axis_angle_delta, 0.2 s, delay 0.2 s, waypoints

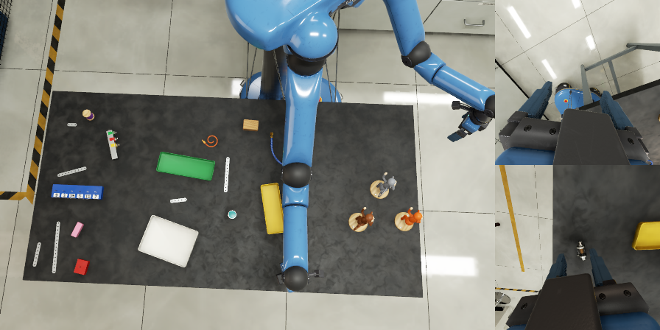R 447 -722 87, 0 0 -100, -81 59 0, 46. L 634 105 97, 0 0 -100, 0 -100 0, 94. Base. Camera 286 -752 1516, -13 17 -98, 79 62 0

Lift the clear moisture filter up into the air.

right position: 0.2 1.4 -2.0
left position: 0.1 0.0 0.0
base: 0.0 0.0 0.0
